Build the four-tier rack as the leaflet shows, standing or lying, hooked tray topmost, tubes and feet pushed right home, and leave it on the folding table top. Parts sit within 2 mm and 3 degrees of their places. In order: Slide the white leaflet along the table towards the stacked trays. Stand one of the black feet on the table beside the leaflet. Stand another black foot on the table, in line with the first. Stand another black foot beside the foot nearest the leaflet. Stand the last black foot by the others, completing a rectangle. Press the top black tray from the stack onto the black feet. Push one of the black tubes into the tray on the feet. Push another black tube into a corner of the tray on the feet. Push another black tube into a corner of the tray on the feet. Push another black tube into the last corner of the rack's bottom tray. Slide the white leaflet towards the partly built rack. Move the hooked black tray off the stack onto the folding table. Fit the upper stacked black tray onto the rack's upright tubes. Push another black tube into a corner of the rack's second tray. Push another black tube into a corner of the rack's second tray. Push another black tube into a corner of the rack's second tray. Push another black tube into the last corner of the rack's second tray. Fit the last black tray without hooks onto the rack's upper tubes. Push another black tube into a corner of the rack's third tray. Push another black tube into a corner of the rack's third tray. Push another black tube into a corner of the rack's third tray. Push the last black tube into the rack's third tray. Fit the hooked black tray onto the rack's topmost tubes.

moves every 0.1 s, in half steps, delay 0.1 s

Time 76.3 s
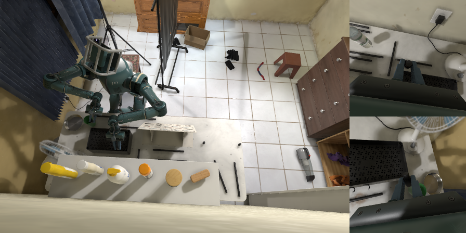C567 R352842383463578449409460504018e303776427 L410829329500579439400505507018e482786385

B490528507
B489529507
B488531507
B488532507
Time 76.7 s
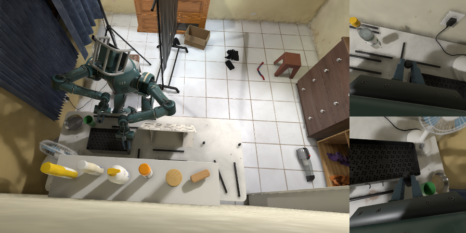C567 R367842383464578449409459502018e317776426 L426829329501579439400505505018e496786387

B488532507
B487533507
B487534508
B487536508
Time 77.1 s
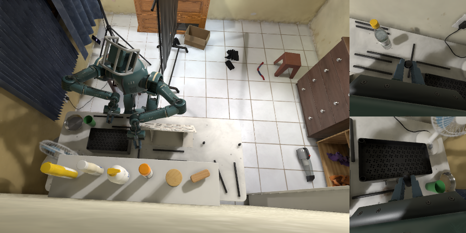C567 R384842382465578448409460500018e334776424 L445828330502579439400505503018e514786390

B487536508
B486537508
B485537509
B485538509
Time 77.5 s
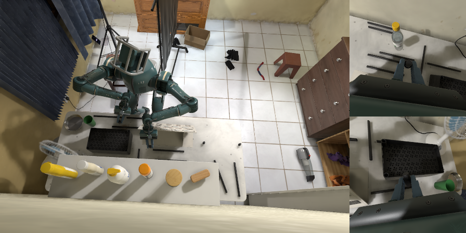C567 R404842382467578447409459498018e352776423 L466828332504579439400505500018e533786393

B486539509
B486539509
B485539509
B485540509
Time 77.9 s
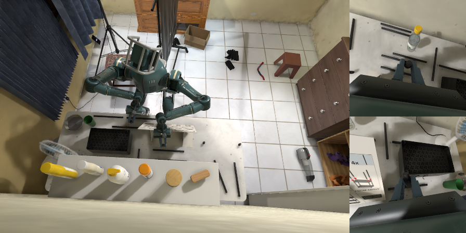C567 R425842383468578446409459495018e372776422 L488829334506579439400505497018e554786397

B485540509
B485540509
B484540509
B484540509
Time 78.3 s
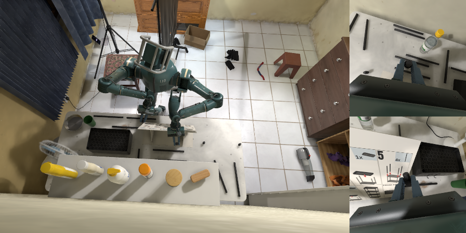C567 R446842384470578445409459493018e392776422 L511829337507579439400505494018e575786402

B485540509
B485540509
B485541510
B485540510
